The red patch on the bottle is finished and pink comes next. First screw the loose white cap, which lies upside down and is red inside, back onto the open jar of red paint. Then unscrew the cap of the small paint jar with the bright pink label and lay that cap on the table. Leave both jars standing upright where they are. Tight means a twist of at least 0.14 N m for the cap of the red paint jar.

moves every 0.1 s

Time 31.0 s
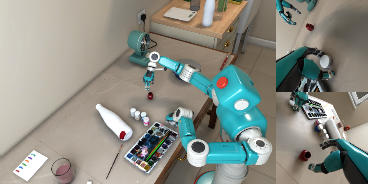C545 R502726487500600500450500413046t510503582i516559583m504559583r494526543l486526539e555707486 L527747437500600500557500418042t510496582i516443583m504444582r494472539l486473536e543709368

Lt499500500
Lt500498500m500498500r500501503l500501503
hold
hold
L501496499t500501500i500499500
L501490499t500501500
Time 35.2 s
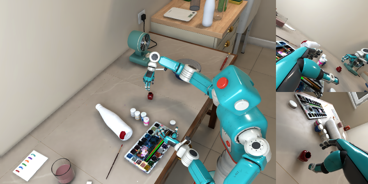C545 R502727487500600500450500413046t510503582i516559583m504559583r494526543l486526539e554707486 L518725411500492600600507500063t510508581i514432582m502430583r491430580l482432568e560726330

hold
hold
hold
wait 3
R502503498t500505500i500495500m500495500
R502507498
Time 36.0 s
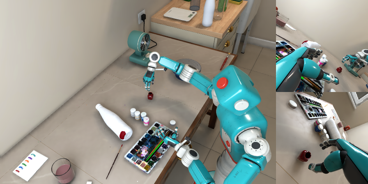C545 R502727487500600500450500413045t510503582i516558583m504558583r494526543l486526539e555708486 L518725411500492600600507500063t510508581i514432582m502430583r491430580l482432568e560726330

R502513498t500501500i500499500m500499500
R501517498t501515498i499493499m500493498l500500499
R501519498t500501500i500499500m500499500l500499500
R501518498t501516497i499491499m500491498l500500499
R501515498t499495501i500502501m500502501l500500501
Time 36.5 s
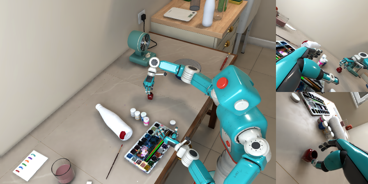C545 R501736487500600500450500413028t510513582i515551583m504551582r494526543l486526539e557711487 L518725411500492600600507500063t510508581i514432582m502430583r491430580l482432568e560726330

R501512498i500502500
R502508498m500505501
R502505498
hold
hold
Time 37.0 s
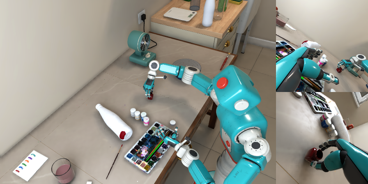C545 R501740486500600500450500413035t509509583i515553583m504554583r494526543l486526540e557712487 L518725411500492600600507500063t510508581i514432582m502430583r491430580l482432568e560726330

hold
Rt501505499i500495500m500495500
hold
Rt500505500i500495500m500495500
Rt500504500i500495500m500495500
Rt500504500m500496500
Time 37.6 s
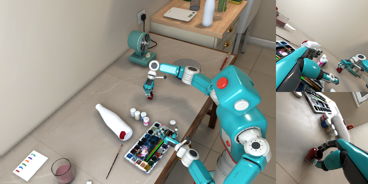C545 R501740486500600500450500413024t510514582i515548583m504548583r494526543l486526540e557712487 L518725411500492600600507500063t510508581i514432582m502430583r491430580l482432568e560726330

Rt501507499i500497500m500496499l500500499
Rt502523492i499489497m499489496r500500499l500500498
Rt505535480i498481492m499482491r500500498
Ri498480492m499482491
R502500499t503529485i498482493m500483492r500500498l501500498
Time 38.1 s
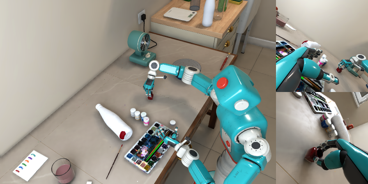C545 R501740486500600500450500413015t510519582i520543582m506545582r494526541l486526538e557712487 L518725411500492600600507500063t510508581i514432582m502430583r491430580l482432568e560726330

Rt502522490i496487495m499488495r500500498
Rt504517494i494492498m496491497
Rt507513496i495496499m497493498r500500498l500500498
Rt508509498i498497499m499496499 Lt500493501i500503501m500505500r500505500l500504502
R502496499t505506498i498497499m500497499 L501498500i500504500
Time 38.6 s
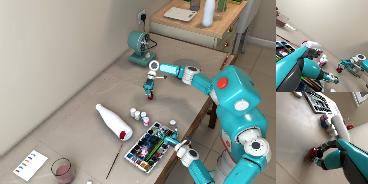C545 R501740486500600500450500413018t512517582i516545583m504545582r494526539l486526535e557712487 L518725411500492600600507500062t510504582i513433583m502432583r491432581l482434569e560726330

R502492499t501505499i499497499m500498500r499501500l500501500 Lt500494500m500505500l500504502
R502483499t498503499i499497499m501499500 Li500503500m500504500r500504500
R502474497t497504499r500501501l500500501 Lt500494501i500502501m500502500
R503467490t498507498i500496499m500498499 Lt501479499i500511501m500507500
R505463481t499511498i499494499m500496499 Lt500501500i500502500m500501500
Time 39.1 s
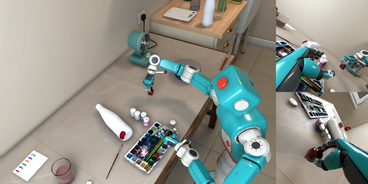C545 R502728484500600500450500413019t510516582i516545582m504545583r494527539l486526536e556709487 L518725411500492600600507500039t510490583i513442584m502439583r491437580l482437571e560726330

R507461468t501516495i499492498m500493497r500501499l500501499 L502499499t500505499
R509462458t502518494i499490497m500491497
R510468451500501500500t502515495i499492497m500493497r500500498e500494500
R511475447500502500500t501511497i499494498m499494498r499500498l500500499 Lt500502500
R511485443499503500500t501509498i499495499m499496499l500500499
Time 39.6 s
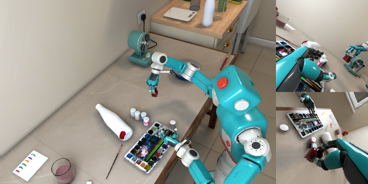C545 R507712461500600501449501414018t510517582i516545582m504545582r493528537l486527534e557706487 L518724411500492600600507500051t510500582i513439583m502438583r491437580l482437571e560726330

R511494440499505500500t500507498i499496499m500497499
R512498439499505500500t500506499i499497500r500500501
R512499439499505500500t500504499m501498499r500500502l501500501
R512499438499506500500t500506499m500497499l501499502
R512500438499506500500t500506499
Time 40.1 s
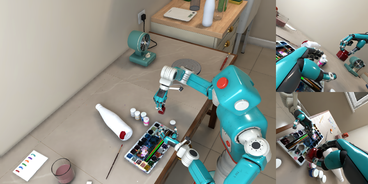C545 R513711429500600500440500420019t510516582i515545583m504545582r493528539l486527535e548706481 L518725411500492600600507500052t510500582i513439583m502438583r491437580l482437571e560726330

R512499439499505501500t500505499i500497499m500498500r500500501
R511499442499505500500
R510499454500504500500t500504499i500498499r500499501l500500501
R507499468500503500500t500503499m500499499r500499501
R504500484m500498499l500500501
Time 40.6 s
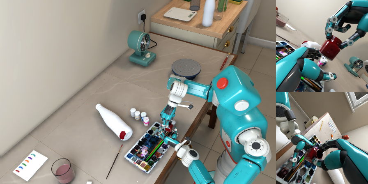C545 R518711405500600500435500424019t510516582i516545582m504545583r493527540l486526537e536704464 L518725411500492600600507500052t510500582i513439583m502438583r491437580l482437571e560726330

R502500495t500508499i499496500m500497499
R502500500499500500500t501514496i499494498m500494498l500500499
Rt502520493i499490497m499491497r500501499
R501499500t502518494i499491497r500500498
Rt501512497i499493499m500494498l500500498
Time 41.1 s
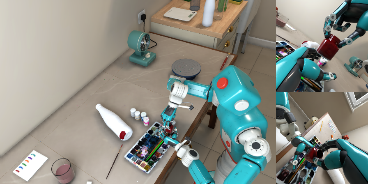C545 R519711405500600500435500424017t510518582i516545583m504545583r493527539l486526536e535704464 L518725411500492600600507500052t510500582i513439583m502438583r491437580l482437571e560726330

R500503500t501509498i499495499m500495499r500500498
R500507499t501507498i499496499m500497499l500501499e501502502
R499511499501500501500t501505499i500497499r500501500
R499514498t500504499m500498499l501500501
R499514497500500501500t500503499i500498499r500500502 L501499500
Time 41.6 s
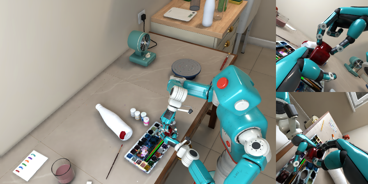C545 R518716404499600500435500424019t510516582i516545583m504545583r493528538l486527535e535706464 L518725411500492600600507500052t510500582i513439583m502438583r491437580l482437571e560726330

R500511496500500501500m501499500l501499502
R500506496t500505499r500499502
R501502496t500511498i499495499m500496499r500500501
R501500497t501518495i499492498m499492497
Rt502523491i499489497m499490496r500500498l500500499
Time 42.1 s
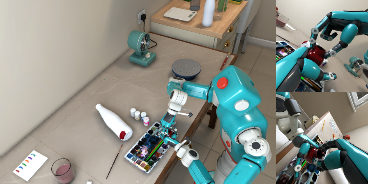C545 R517719403498600500435499424017t510516582i516544582m504544582r493527540l486526536e535707464 L518725411500492600600507500052t510500582i513438583m502438583r491437580l482437571e560726330

Rt501519493i499491498m500492497r500500498 Li501500499
Rt501515495i499494498m500495498
Rt500509498i499496499m501498499r500500498l500501499 Lt500494500i500499500m500505500
Rt499507498i499497499m500499499r500501499 Lt500484500m500515500
Rt499505499i499498500r500501500 Lt500475500m500515502
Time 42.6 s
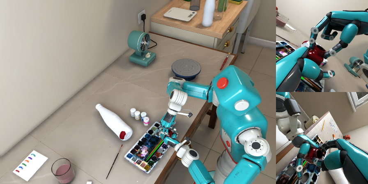C545 R517719403498600500435499424019t510516582i516544582m504544582r493528538l486527535e535707464 L518725411500492600600507500040t510491582i514436583m502447583r491437580l482437571e560726330

Rt499505499m500499500r500500501l500500501 Lt503465493i500500501m501521493
Rt499506499r500500502 Lt505465486i500503500m501520491
Rt500510498i500496499m500497500 Lt507466475i500511500m501519489
Rm500497499r499500500 Lt508467463m500516487
Rt500507499r500500499 Lt507473461m501515486
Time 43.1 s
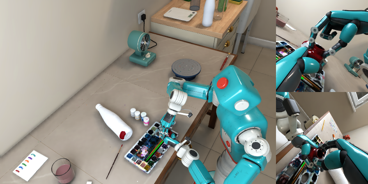C545 R517719403498600500435499424018t510517582i516545583m504545583r493528539l486527536e535707463 L518725411500492600600507500000t516460571i513441582m503468573r491437580l482437571e560726330

Rt499504499i499496499 Lt506477463m500513485
Rt499502499i499497499m500497499r500500501 Lt504479470m499511485
Rm500498499 Lt501478478m498510485
Rt498504500i500495499m500496499l501500501
Rt499510498i499492498m500493498
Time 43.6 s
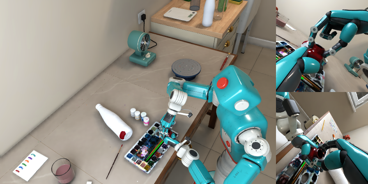C545 R517719402498600500435499424019t510517582i515546583m504546583r493528540l486527536e535707463 L518725411500492600600507501000t517460571i513442582m503473564r491437580l482437571e560726330

Rm500494498l501500500
Rt500503499i500498500m500498500l500500499
Rt500498500i500502500m500502500
Rt500496500i500504500m500504500
Rt500494500i500506500m500506500
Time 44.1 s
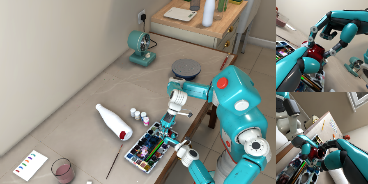C545 R517719402498600500435499424023t510515582i515548583m504548583r493528540l486527536e535707463 L518725411500492600600507501000t516461572i513442582m503473563r491437580l482437571e560726330

Rt500488500i500510500m500511500r500500501l500500501
Ri500508500m500508500r500499502l500499502
Rt500494500
Rr500499502l501499502
Rl500500501
Rr500500501l500500501
Rr500500501l500500501
R501498500
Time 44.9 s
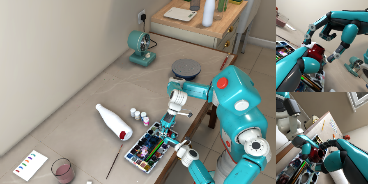C545 R517719402498600500435499424042t510505582i515557583m504557583r493526543l486526539e535707464 L518725411500492600600507500000t516461572i513442582m503473563r491437580l482437571e560726330

R501494500
R502490502500499500500
R505488509500491500500
R507489517500481500500
R510493528500470500500
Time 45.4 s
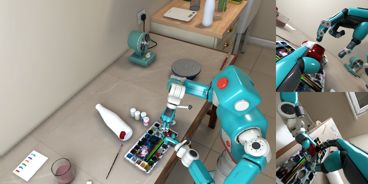C545 R519714408498600500450499413042t510505582i515557583m504557583r493526544l486526539e536706466 L518725411500492600600507500000t516461572i513442582m503473563r491437580l482437571e560726330

R512498536500461499500
R514500539501457499500
R514501539501458500500
R513508535500464500500
R512519531500473499500
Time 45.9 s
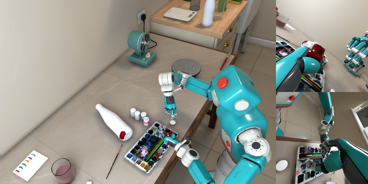C545 R524716427499600499518499402042t510505582i515557583m504557583r493526544l486526539e545710478 L518725411500492600600507500000t516461572i513442582m503473563r491437580l482437571e560726330

R510533527501485499500
R508541522501494500500
R507537516
R506528511
R503515506
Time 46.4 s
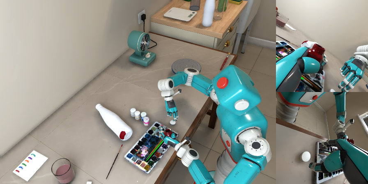C545 R527734437500600500527500404042t510505582i515557583m504557583r493526544l486526539e557714487 L518725411500492600600507500000t516461572i513442582m503473563r491437580l482437571e560726330

hold
hold
hold
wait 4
R501504500
R502510500
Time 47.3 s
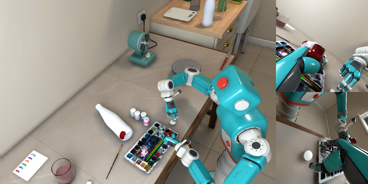C545 R527735437500600500526500404042t510505582i515557583m504557583r493526544l486526539e558714487 L518725411500492600600507500000t516461572i513442582m503473563r491437580l482437571e560726330

R502517500
R502521499
R502520499
R501517499
R501511499
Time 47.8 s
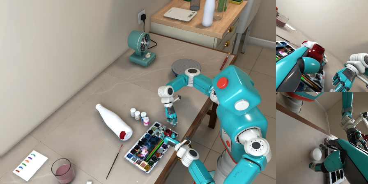C545 R527745437500600500526500404042t510505582i515557583m504557583r493526544l486526539e560716488 L518725411500492600600507500000t516461572i513442582m503473563r491437580l482437571e560726330

R501506499
R501503500
hold
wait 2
Rt500506500i501490500m500495500
hold
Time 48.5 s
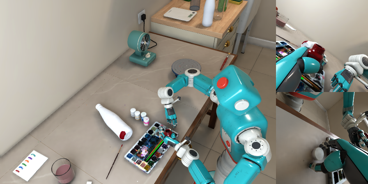C545 R527747437500600500526500404040t510506582i515555583m504556583r493526544l486526539e560716488 L518725411500492600600507500000t516461572i513442582m503473563r491437580l482437571e560726330

Ri500496500m501495500
Rt500504500i500497500m501494500
Rt500504500
Rt500506499i500495499m500496499
Rt501522494i498487497m499490496r500500498l500500499
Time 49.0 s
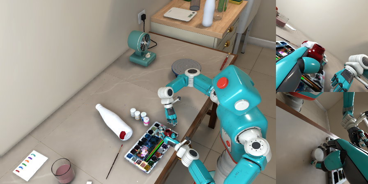C545 R527747437500600500526500404026t510512582i516548583m505549583r493526544l486526539e560716488 L518725411500492600600507500000t516461572i513442582m503473563r491437580l482437571e560726330

Rt504534484i498481493m499484492l501500498
Rt504532486m499485493
Rt503528489i498484495m500486495r500500498
Rt502521493i496488496m500490497l501500498
Rt502516496i497491498m500493499r500500498
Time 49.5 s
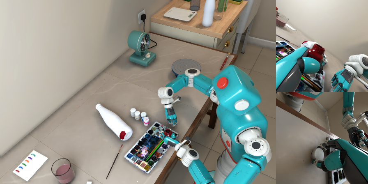C545 R527747437500600500526500404023t509514582i517546583m504547582r493526541l486525537e560716488 L518725411500492600600507500000t516461572i513442582m503473563r491437580l482437571e560726330

Rt503512497i498493498m500495499r500500498l500500498
R502496499t503508498i499495499m500497499
R502490499t502506499i499496499m500497499r500501499l500501500
R502479498500499500500t501505499m500498499l500501500
R501467496500496500500t500504500i499496500m500499500r500501501l500501501
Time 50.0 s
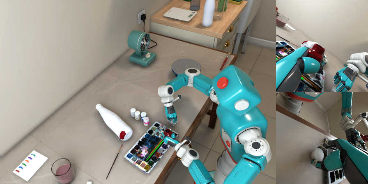C545 R527744437500600500526500404025t511512582i516547583m504548583r494527539l486526535e559715488 L518725411500492600600507500000t516461572i513442582m503473563r491437580l482437571e560726330

R499455493500492500500t500508499m500498500
R498446489500488500500t500513498i499493499m500495499e467494480
R497444485500485500500t500512498r500501499l500500499e461488473
R495446482500483500500t500509498i500494498m500496499e461479468
R492458473501481498500t500506499i500495499m500497500e464474463
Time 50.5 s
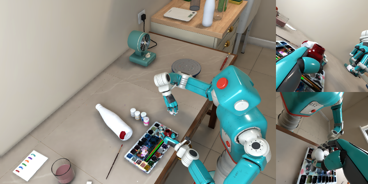C545 R525716431500600499548499412024t510513582i516547583m505548583r494528539l486527535e544710476 L518725411500492600600507500000t516461572i513442582m503473563r491437580l482437571e560726330

R489477462501479497500t501505499i500496499m500498499e468474458
R485492453501478496500t501504499i499497499m500499499r500499501l500500501e471478450
R483500449501478495500l500500502e476479444
R486503454501481496500t500504500m500499500r500499502e484480445 Le500501501
R490504465501485497500t501509499i499495499m500497500e492484454
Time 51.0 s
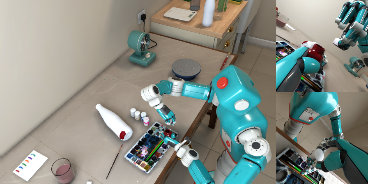C545 R518710408508600503577496436026t510512582i516547583m505548582r494527540l486527536e531698451 L518725411500492600600507500000t516461572i513442582m503473563r491437580l482437571e560726330

R495502479500491498500t501517496i499492498m499494498
R499500492500496500500t502524493i499488497m499490497r500500499l500500499
Rt502519495i499490498m499492498r500500498
Rt501514496i499492498m500494498
Rt501510498i499493499m500496499r500500498l501501499
